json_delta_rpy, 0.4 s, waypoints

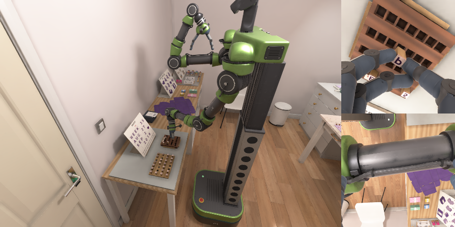R 266 -214 1587, 0 0 -100, 100 0 0, 126, tips 0 -75 146, 12 74 147, -12 74 147. L 459 -35 882, 4 -8 -100, -38 92 -9, 0, tips 0 13 145, 12 -11 144, -12 10 129. Base. Camera 211 986 1831, 20 -81 -56, -98 -22 -3

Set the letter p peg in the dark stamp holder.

{"right": {"position": {"x": 0.0, "y": 0.2, "z": 0.0}}, "left": {"position": {"x": 1.5, "y": -14.8, "z": -1.1}, "rotation": {"roll": -0.5, "pitch": 0.2, "yaw": 5.4}, "thumb": {"thumb_x": 0.0, "thumb_y": -7.3, "thumb_z": -2.9}, "index": {"index_x": 0.0, "index_y": 6.4, "index_z": -2.6}, "middle": {"middle_x": 0.0, "middle_y": 1.7, "middle_z": -0.4}}}
